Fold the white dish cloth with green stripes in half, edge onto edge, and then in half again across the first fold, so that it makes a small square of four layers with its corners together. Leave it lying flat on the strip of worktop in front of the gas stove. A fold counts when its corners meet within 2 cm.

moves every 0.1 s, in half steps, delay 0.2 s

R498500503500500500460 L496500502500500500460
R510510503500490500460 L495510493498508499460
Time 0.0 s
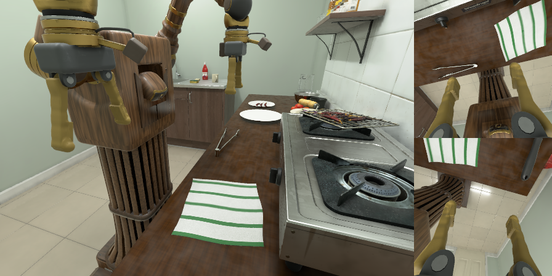C522 R454527322499600501468501405100e439427383 L519523399500600500468500405100e477435459

R529528505500472500460 L490532481497522498460
R556552511500450500460 L486560464495540497463
R582572514501430498471 L482586451493556496500
R596588518499416497500 L479602440493568496500
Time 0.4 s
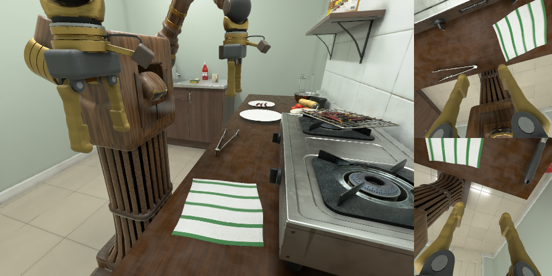C522 R457530322499600501476501403061e439428382 L518525398501600499462500407052e478436458

R603596521499410497500e577552429 L476608436491572495500
R603600521499408497500e585564431 L475612438491574495500e573600452
R603602521499408497500e590576431 L477612439490574494500e587614464
R601604520500408496500e590584431 L478614442490574494500e587624469
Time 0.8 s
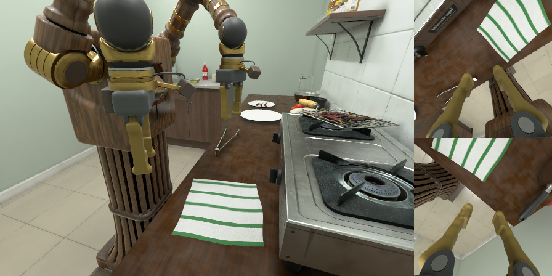C522 R472543325498600501521501402042e445431373 L516542388502600495432498427042e484444451

R599606519500408496500 L480614443490574494500
R593610518500406496500 L479616447490572494500
R589614518501406498500 L479618451490574494500
R576614516499412497500 L481616460490570494500
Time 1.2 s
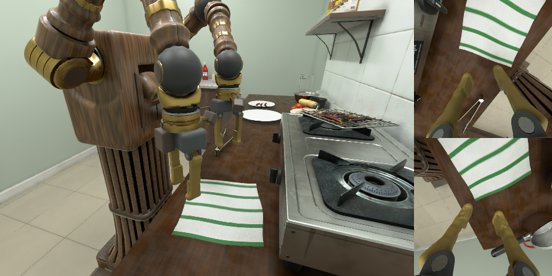C522 R489560328499600500566501425042e456440363 L513561378501599490408497461042e494458446

R564612513499418497500 L484608468491566495500
R542598510499432497500 L490592478493554496500
R524578507499446497500 L491570488495542497500
R511552501499464497500 L494544494495526497500
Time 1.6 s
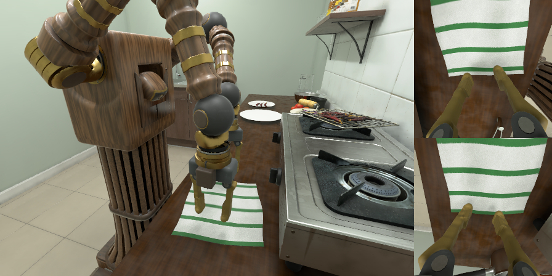C522 R502579331499600500594501465042e467455355 L511579372499599485400499499042e499474440

L496522500497514498500
hold
R497500501
hold
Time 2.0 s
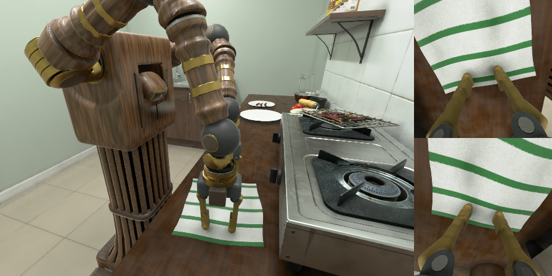C522 R504588331500600500599500485042e471464351 L510587370497599483401500515042e500483438

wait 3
R495496502 L494496503
L492494502
hold
hold
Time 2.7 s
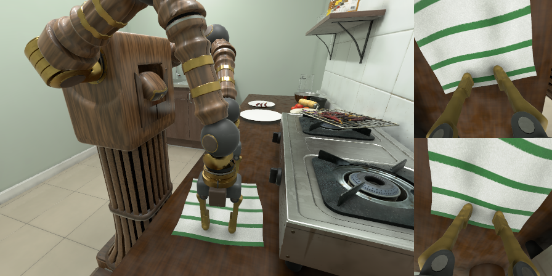C522 R504587331500600500599500485042e471464351 L510587370497599483401500515042e501484438

hold
hold
R494506499 L496504500e515542506
R494514499 L494512499e517550507
R495518497 L494518499e518558505
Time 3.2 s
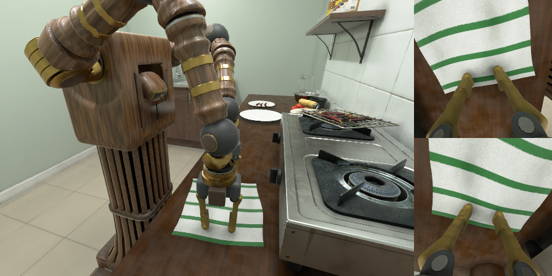C522 R504587331500600500599500485042e471464351 L510587370497599483401500515042e500483438

R497516498 L496516500e515552506
R497516498502498501500 Le511546504
hold
hold
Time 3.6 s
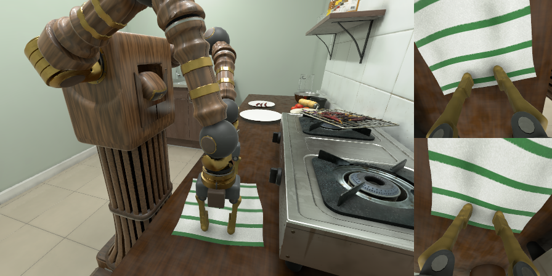C522 R504588331500600500599500485042e471465350 L510588370498598483401500515042e502486439

R497516498500500500500
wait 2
R497514501500500500492 L495512502500500500492
R496510502500500500490 L495510504500500500490
R496510507500500500490 L496510507500500500490
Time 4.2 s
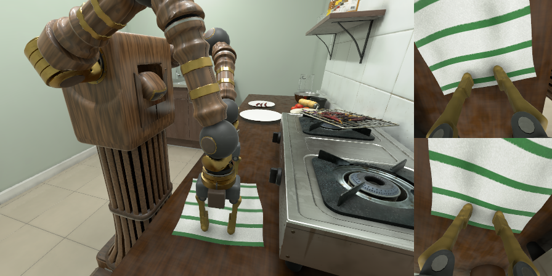C522 R504588331500600500599500485042e471465350 L510588370498598483401500515042e502486439

R497510510500500500490 L497510510500500500490
R497510510500500500490 L496510511500500500490
R499510511500500500490 L497510510500500500490
R497510510500500500490 L499510511500500500490
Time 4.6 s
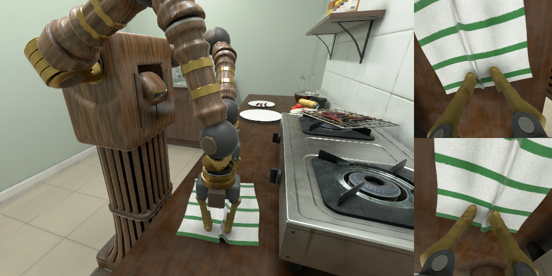C522 R504588331500600500599500485023e471465351 L510588371497598483401500515024e502486440

R498510508500500500493 L499510511500500500492
R498510508502500501495 L497510510501500498494
L496508507
L497508505501502498495
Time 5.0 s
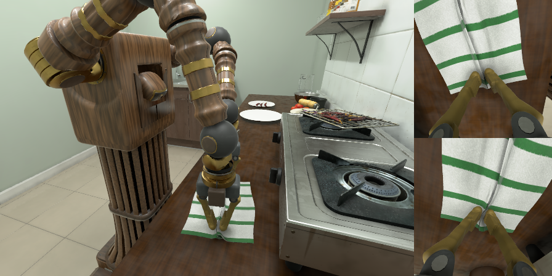C522 R504589333500600500599500485006e471465351 L510589372497598482401500514005e503485440

R496508502500500500500
hold
R496508502500500500490 L497508505500500500500
hold
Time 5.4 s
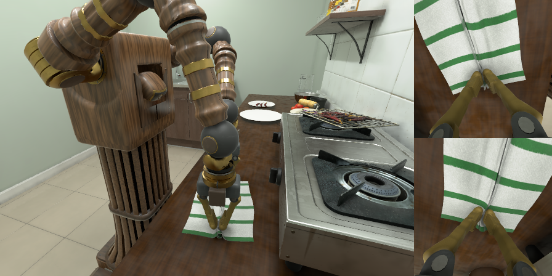C522 R504589333500600500599500486004e471465351 L510589372498598483401501515002e503485440

hold
hold
R497490501 L498490503
R499468502e506502513 L501468503
R507438499e500484521 L506438501
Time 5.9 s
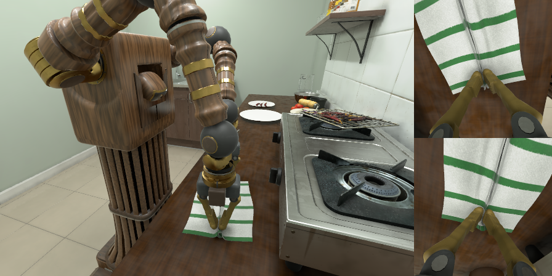C522 R504589333500600500599500486002e471465351 L510589372498598482401500515002e503485441

R515414497e494472527 L514412499
R530404496e494474527 L527402497
R542406494e500484525 L542404494
R551420492 L550420494
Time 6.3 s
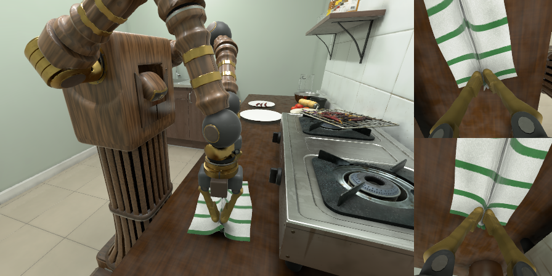C522 R505582333500600500599500486002e469460354 L511581372498598482401500515002e503480443

R546436492 L547436494
R532460495 L531460497
R515480497
hold
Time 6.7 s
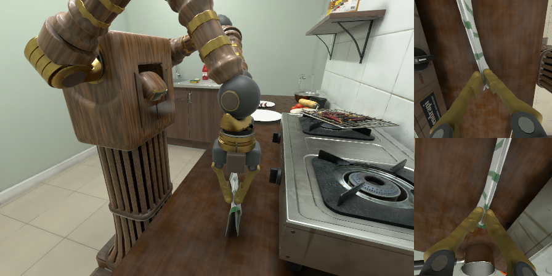C522 R513568332500600500599500485002e467454358 L519568371498598483401500515002e504475447

hold
hold
hold
hold
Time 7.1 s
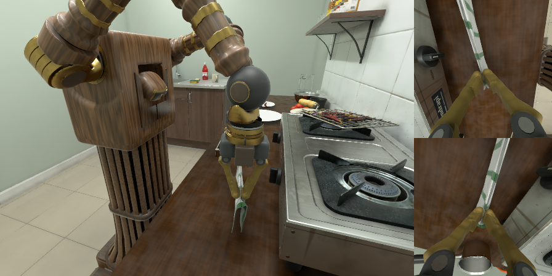C522 R515566332500600500599500486002e467454359 L521565371498598483401500515002e505475447

L496500502
R497500501
hold
hold
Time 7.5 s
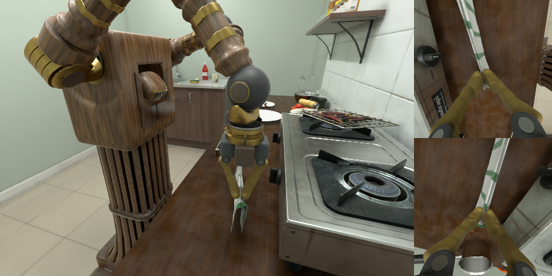C522 R515566331500600500599500486002e467454359 L521565371498598483401500515002e505475447

hold
hold
hold
hold
